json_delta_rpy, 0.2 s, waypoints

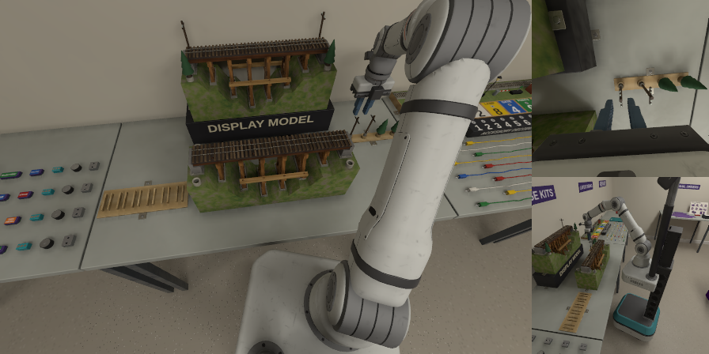R 660 -51 145, 0 1 -100, 31 -95 0, 24. Base. Head 10 57. Camera -7 162 672, 54 10 -84, 17 -98 0

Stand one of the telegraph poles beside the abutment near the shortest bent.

{"arm": {"position": {"x": -1.6, "y": -1.2, "z": -19.3}, "rotation": {"roll": -0.6, "pitch": 0.4, "yaw": 0.5}}, "base": {"forward": 0.1, "left": 0.0, "turn_left": 0.0}}
